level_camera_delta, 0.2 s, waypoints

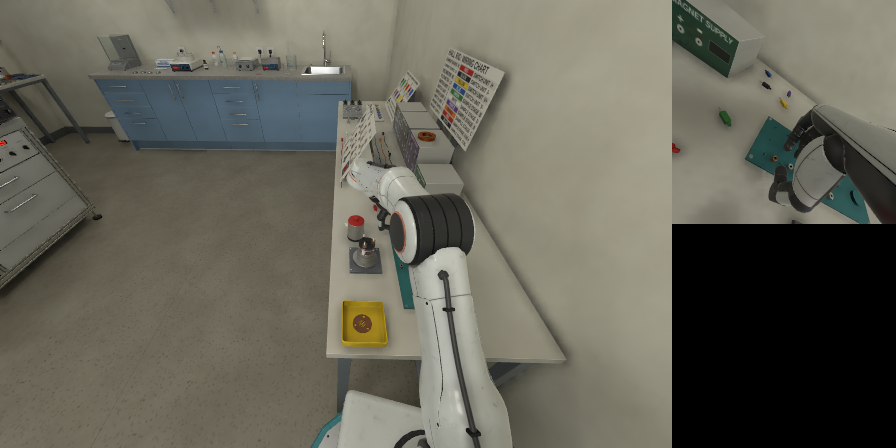R 227 646 660, 4 100 -1, 100 -4 -6, 16, tips 24 40 155, 24 93 157, 9 62 106, -14 57 94, -30 55 85. Camera 682, 0 68 73, 100 0 0

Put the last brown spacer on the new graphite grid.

R505513505501497499501t500500500i500500500m500500500r500500500l500500500
